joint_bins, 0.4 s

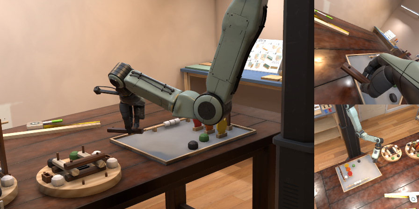R joints -17 12 98 -37 -98 66, 599 36 1013, 0 -1 -100, 52 -86 1, 19, tips 20 37 148, 30 76 149, 8 75 150, -14 52 68. Torso joints 831. Base. Camera -618 1059 1504, 70 -67 -25, -70 -71 -5

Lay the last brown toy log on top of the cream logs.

100 130 135 135 135 101 10 128 128 128 128 128 128 128 128 128 128 128 128 128 128 128 128
